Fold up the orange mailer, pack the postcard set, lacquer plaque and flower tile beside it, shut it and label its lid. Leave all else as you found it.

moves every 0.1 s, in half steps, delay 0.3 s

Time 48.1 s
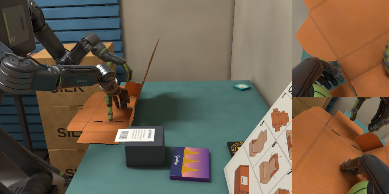C522 R465625528501600504521496598096t515487623i521605624m504607625r488607622l472605602e411558451 L469608571512598484402514512048t515485624i521422625m504422625r488421622l472419609e396596636

Rm500495502 L410490491508526469500e437500549
L409494488507524467500
L413506485501516465500
R502500502500500500500 L500500502500502500500
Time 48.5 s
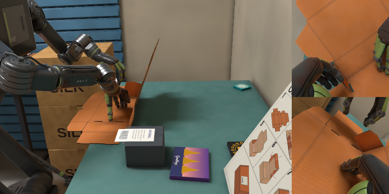C522 R465625528501600504521496598096t515487623i521605624m504607625r488607622l472605602e411558451 L457606570525596487407527525048t515485624i521422625m504422625r488421622l472419609e390593647

hold
L498498500500500500500
Rt499505501m500501499
Rt499504501 L500498502
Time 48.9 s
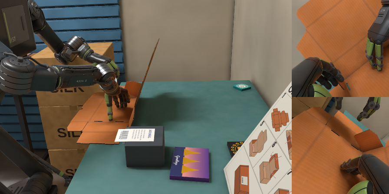C522 R466624528502600504521495598096t515489624i521605624m504604627r488607622l472605602e411558450 L455606569527595487408529527048t515485624i521422625m504422625r488421622l472419609e389593648

Rm499502499
Rt500503501m499502499
Rt500503501
Rt500502501m500502500
Rm501501500
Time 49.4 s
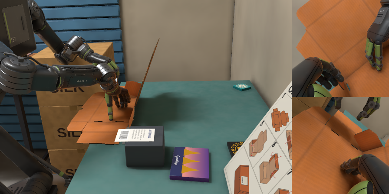C522 R466624528502600503521496598096t515490624i521605624m504605625r488607622l472605602e411558451 L456606570527596487408529527048t515485624i521422625m504422625r488421622l472419609e389593648

hold
Rt500501500
hold
Rt500501500
Rt500501500
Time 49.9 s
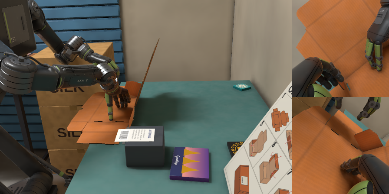C522 R466624528502600503521497598096t515489623i521605624m504607625r488607622l472605602e411558451 L456606570527596487408529527048t515485624i521422625m504422625r488421622l472419609e389593648

Rt500501500
hold
hold
Rt501502501
hold
Rt501503501
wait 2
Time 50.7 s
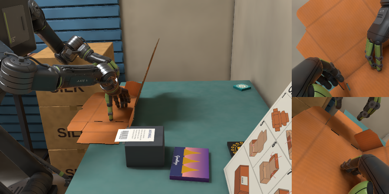C522 R466624528502600503521496598096t515489623i521605624m504606625r488607622l472605602e411558451 L455606570527596487408529527048t515485624i521422625m504422625r488421622l472419609e389593648

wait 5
Rt501503500
hold
Rt501504501
hold
hold
hold
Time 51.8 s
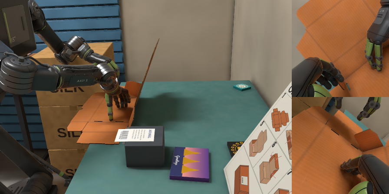C522 R466624528502600503521497598096t515489623i521605624m504607625r488607622l472605602e411558451 L456606570527596487408529527048t515485624i521422625m504422625r488421622l472419609e389593648

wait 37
Rt502503500
hold
R499500504 B500499500
R500500508 B499498500
R500502510 B498496500
R502502513t500502501 B497494500
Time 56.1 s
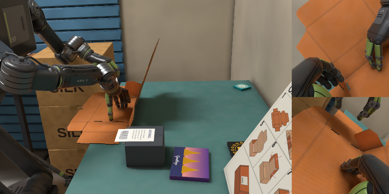C522 R466624528502600503521497598096t516490623i521605624m504607625r488607622l472605602e411558451 L455606570527596487408529527048t515485624i521422625m504422625r488421622l472419609e389593648

R503500515 B497492500
R505500517t500503501 B497490500
R508502520 B496489500
R510502522t500502500 B495488500
